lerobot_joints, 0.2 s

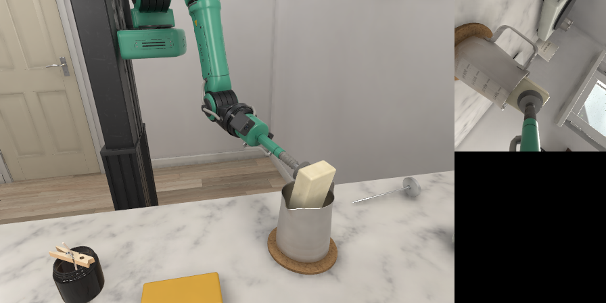R joints 69 66 23 76 0 -64 -130, 308 -626 146, 36 -91 -20, 65 10 75, 0. Torso joints 922. Camera 132 -969 360, 13 90 -42, 99 -16 -3
{"j1.pos": 68.5, "j2.pos": 66.1, "j3.pos": 23.3, "j4.pos": 76.1, "j5.pos": -0.4, "j6.pos": -63.6, "j7.pos": -129.8, "grip.pos": 0, "t1.pos": 922.3}

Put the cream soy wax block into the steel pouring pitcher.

{"j1.pos": 68.5, "j2.pos": 68.8, "j3.pos": 23.4, "j4.pos": 74.0, "j5.pos": -0.3, "j6.pos": -64.3, "j7.pos": -129.8, "grip.pos": 0, "t1.pos": 922.4}
